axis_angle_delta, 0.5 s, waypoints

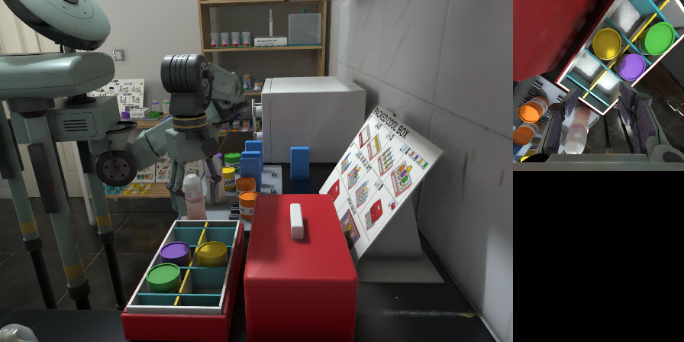R 462 -331 145, 0 -1 -100, -87 -49 1, 67. Base. Camera 514 -997 451, 10 93 -35, 99 -12 -3

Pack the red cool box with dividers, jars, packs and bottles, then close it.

position: 10.3 15.0 0.1; rotation: 0.66 0.09 -0.75 1.2; gripper: 7.0
base: 0.0 0.0 0.0
